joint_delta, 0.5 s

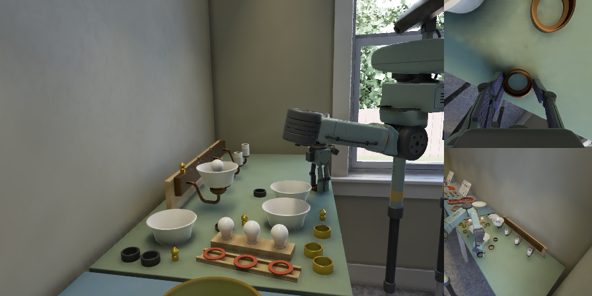R joints -9 102 86 143 80 83 44, 360 -262 20, 0 0 -100, 4 -100 0, 57. Torso joints 610. Base. Camera 1021 872 454, -24 -95 -21, -97 25 -5

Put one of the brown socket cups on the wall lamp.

R501513463461460521533495 B500500500
